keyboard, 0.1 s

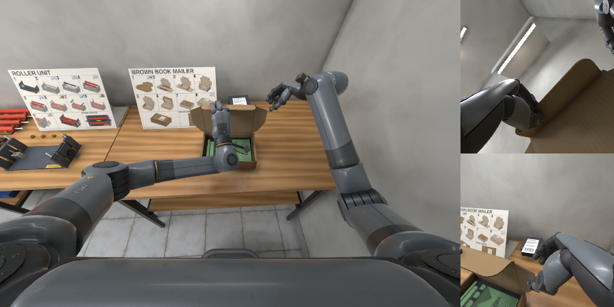R 168 408 547, -60 80 0, -1 0 100, 36, tips 17 21 124, 26 73 125, 6 73 124, -15 74 121. L -41 405 517, -24 16 96, -1 99 -17, 0, tips 16 -39 123, 24 -51 125, 6 -53 124, -13 -53 122. Base. Head 0 54. Camera 647, 0 81 59, 100 0 0

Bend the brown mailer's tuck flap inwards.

L> f2 s1 thumb -5 20 11 index 1 -11 6 middle 0 -4 2 ring 0 -5 3
